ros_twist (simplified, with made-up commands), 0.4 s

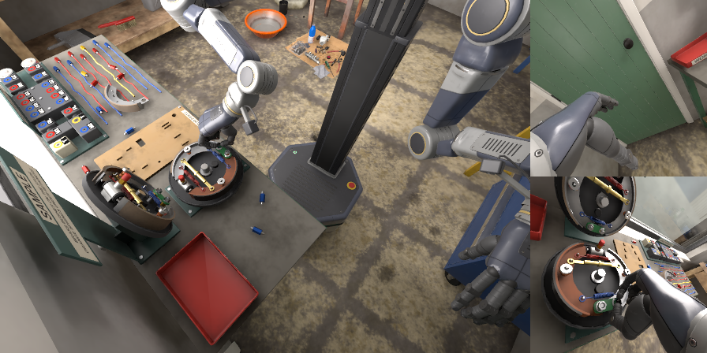R 440 -199 66, 0 0 -100, 70 -71 0, 2, tips 18 34 106, 20 57 108, 7 44 67, -9 40 59, -21 40 54. L 442 405 164, 29 0 -96, -96 0 -29, 96, tips 15 12 123, 21 -106 124, 4 -106 125, -13 -107 122, -28 -104 102. Base. Camera 700 138 640, -40 -27 -88, -59 81 2

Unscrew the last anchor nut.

right_twist: {linear: {x: 0.006, y: 0.002, z: -0.001}, angular: {x: 0.00, y: 0.00, z: 1.51}}
right_gripper: {position: 0.000}
right_thumb: {thumb_x: 0.000, thumb_y: 0.000, thumb_z: 0.000}
right_index: {index_x: 0.000, index_y: 0.000, index_z: 0.000}
right_middle: {middle_x: 0.000, middle_y: 0.000, middle_z: -0.006}
right_ring: {ring_x: -0.001, ring_y: 0.001, ring_z: -0.002}
right_little: {little_x: -0.001, little_y: 0.003, little_z: -0.005}
left_twist: {linear: {x: 0.000, y: -0.001, z: 0.000}, angular: {x: 0.00, y: 0.00, z: 0.00}}
left_gripper: {position: 0.096}
left_thumb: {thumb_x: 0.000, thumb_y: 0.000, thumb_z: 0.000}
left_index: {index_x: 0.000, index_y: 0.000, index_z: 0.000}
left_middle: {middle_x: 0.000, middle_y: 0.000, middle_z: 0.000}
left_ring: {ring_x: 0.000, ring_y: 0.000, ring_z: 0.000}
left_little: {little_x: 0.000, little_y: 0.000, little_z: 0.000}
cmd_vel: {linear: {x: 0.000, y: 0.000}, angular: {z: 0.000}}
